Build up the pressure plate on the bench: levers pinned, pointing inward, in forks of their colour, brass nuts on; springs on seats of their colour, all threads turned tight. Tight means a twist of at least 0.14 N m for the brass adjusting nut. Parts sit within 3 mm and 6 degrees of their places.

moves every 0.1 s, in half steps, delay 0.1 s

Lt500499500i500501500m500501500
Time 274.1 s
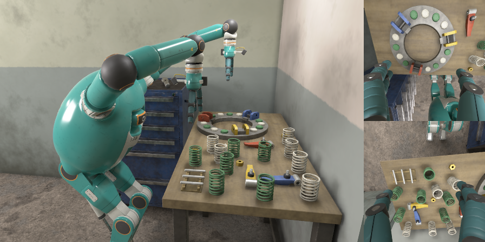C518 R511571481500600500521500598126t500425646i512574647m488574647e459526429 L560553590500600499479499402126t500575645i512426647m488426647e507516638

R491498490 L508506496500498500500t500491500i500509500m500509500
R478492474 L521516491500496500500t500488500i500512500m500512500
R460486453 L537538482500494500500t500489500i500511500m500511500
R443482436 L552562475500490500500t500491500i500511500m500511500
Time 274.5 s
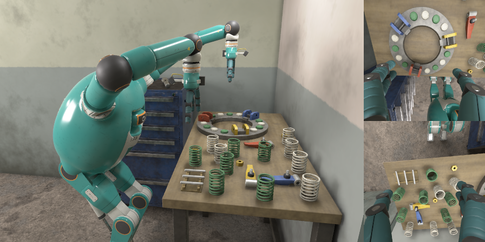C518 R508570477500600500521500598126t500425646i512574647m488574647e457527427 L563556588500600499481499402113t500566646i512436647m488436647e508516637

R434480426 L560580471500486500500t500493500i500511500m500511500
R433478423 L563588470501486498500t500494500i500511500m500511500
R433478423 L564592471501484498500t500494500i500511500m500511500
R433478423 L564592471500484500500t500494500i500511500m500511500
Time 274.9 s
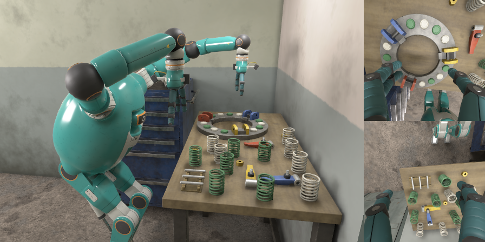C518 R494566461501600500521499598126t500425646i512574647m488574647e440530419 L576573582500600500491500400092t500557646i512448647m488448647e516523628

R433478423 L557588472500486500500t500493500i500511500m500511500e531544441
R433478423 L548578475501488498500t500492500i500511500m500511500
R446484439 L534554483501492498500t500491500i500512500m500512500
R472492466502500501500 L515528493t500491500i500512500m500512500
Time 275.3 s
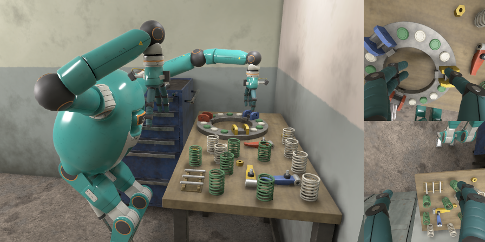C518 R479561444501600501521499598126t500425646i512574647m488574647e422536415 L587591577499600500502500400071t500549646i512461647m488461647e523533615

R489498485 L505510498t500491500i500505500m500505500
R493498491497500501500e485496505 L502504501t500491500i500505500m500505500
R491496490497500501500e485490505 L503504499501498498500t500489500
R489498489 L503506499t500496499i500505499m500505499
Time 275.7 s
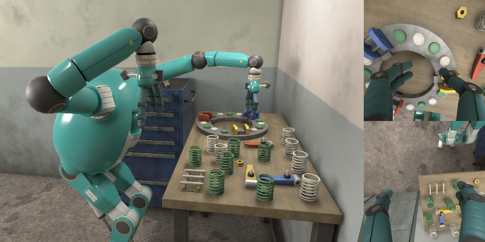C518 R476560441500600501521499598126t500425646i512574647m488574647e416537415 L589593576500600500502500400052t500538646i512469647m488469647e524536613

R489496489 L503508499t500485497i500514497m500514497
R491496490 L503506499t500497499i500502499m500502499
R491496490 L503506499t500486497i500508498m500508498
R490498488 L503506499t500502501i500493501m500493501
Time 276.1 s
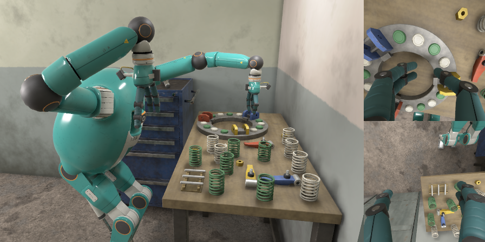C518 R474559439500600500521500598126t500425646i512574647m488574647e413536415 L589595576500600500503500400034t500528644i512477645m488477645e524537612

R490498488e481494506 L503506499t500503501
R486496482e473490509
R484494481 Li500497501m500497501
R487496489
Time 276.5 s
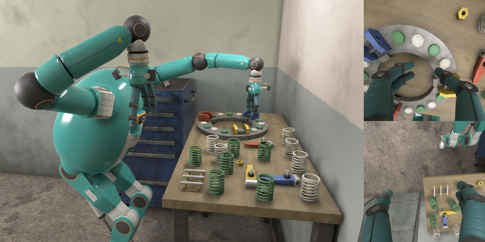C518 R471558435500600500521500598126t500425646i512574647m488574647e409535417 L590596575500600500503500400041t500529645i512472646m488472646e525538612

hold
R500500500
hold
hold
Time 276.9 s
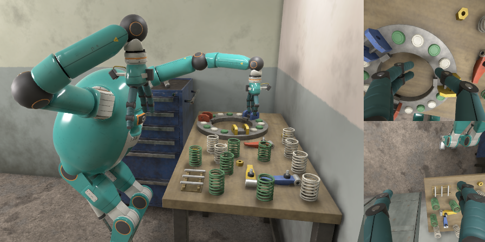C518 R470558434500600500521500598126t500425646i512574647m488574647e407535417 L590596576500600500503500400042t500530645i512471647m488471647e524538612

B500496499
B500490496
B500483494
B500477492
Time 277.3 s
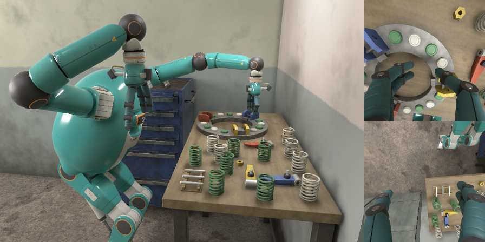C518 R469558432500600500521500598126t500425646i512574647m488574647e406535415 L590596572500600500502500400042t500530645i512471647m488471647e524538610

B500472490
B499468488
B499466488
B499466488
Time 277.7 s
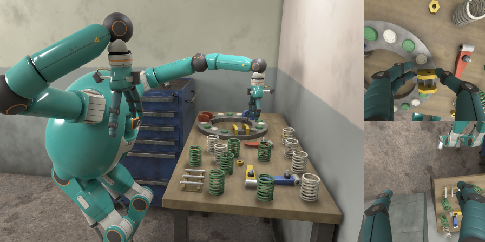C518 R462558417500600500524500597126t500425646i512574647m488574647e399535404 L587596554500600500499500400042t500530645i512471647m488471647e523538595

B500467488
B500470489
B500473490
B499478492
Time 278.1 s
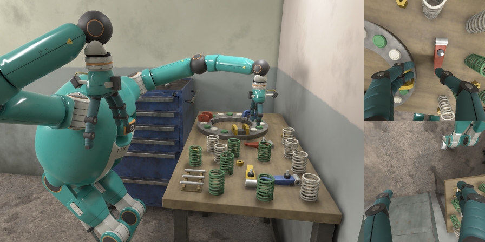C518 R454558402500600500528500596126t500425646i512574647m488574647e390535391 L584596534500600500496500400042t500530645i512471647m488471647e521538577

B500483494
B500490496
hold
hold
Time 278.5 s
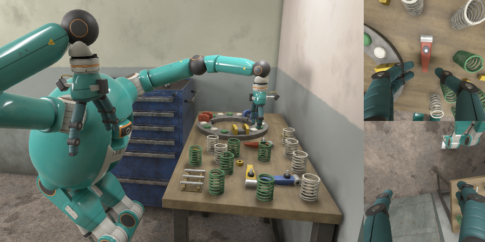C518 R450558395500600500529500596126t500425646i512574647m488574647e385535384 L582596525501600501494501400042t500530645i512471647m488471647e520538567

hold
hold
hold
L499512497
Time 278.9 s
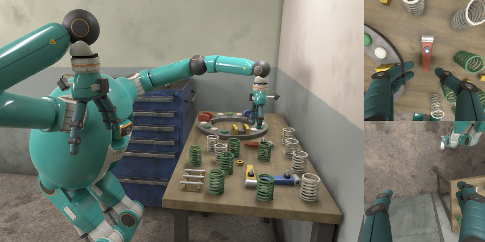C518 R450558395500600500529500596126t500425646i512574647m488574647e385535384 L582596525500600500494500400042t500530645i512471647m488471647e520538567

L500528496
L498542495
L498546493
L499540497
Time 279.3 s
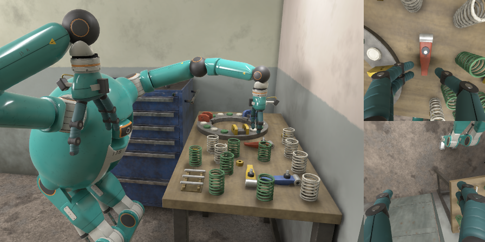C518 R450558395500600500529500596126t500425646i512574647m488574647e385535384 L582602524500600500494500400042t500530645i512471647m488471647e521540567

L499528497
L500514500
hold
L500500500
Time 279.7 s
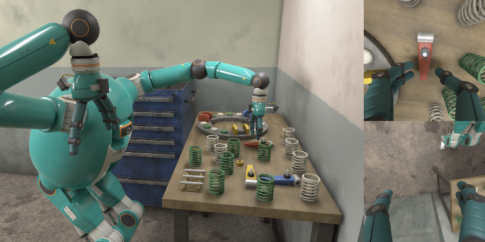C518 R450558395500600500529500596126t500425646i512574647m488574647e385535384 L582608524500600500494500400042t500530645i512471647m488471647e522543568

hold
L500502500
L502514501t500495499i500505499m500505499
L504530501499500502500t500498500i500502500m500502500
L502542501t500492499i500506499m500506499
L500544500t500501500i500499500m500499500
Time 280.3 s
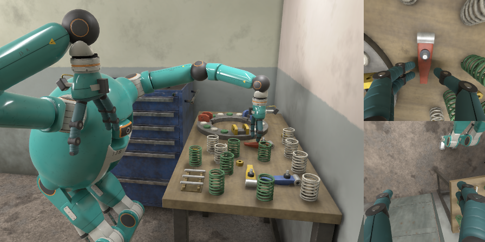C518 R450558395500600500529500596126t500425646i512574647m488574647e385535384 L582612524500600500494500400037t500527645i512474646m488474646e522545567

L500536500i500499500m500499500
L500526500t500503501
hold
hold
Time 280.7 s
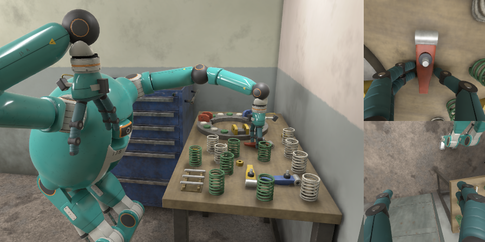C518 R450558395500600500529500596126t500425646i512574647m488574647e385535384 L582619524500600500494500400037t500528645i512474646m488473646e523549567

L500500500
hold
Lt500496500i500503500m500503500
Lt500495500i500504500m500504500
Lt500495500i500504500m500504500
Lt500495500i500504500m500504500
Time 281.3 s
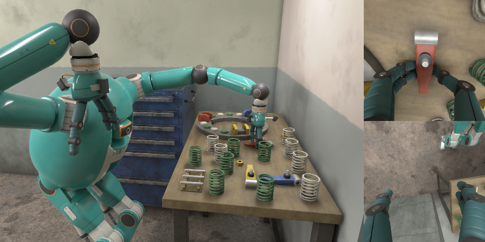C518 R450558395500600500529500596126t500425646i512574647m488574647e385535384 L582619524500600500494500400031t500524646i512476646m488476646e523549567

Lt500499500i500504500m500504500
Li500499500m500504500
Lt500493498i500504499m500503499
Lt500479492i500514496m500512496
Lt500468484i500524491m500521491
Lt500466482i500527489m500525490
L500496500498496499500i500527489m500525489
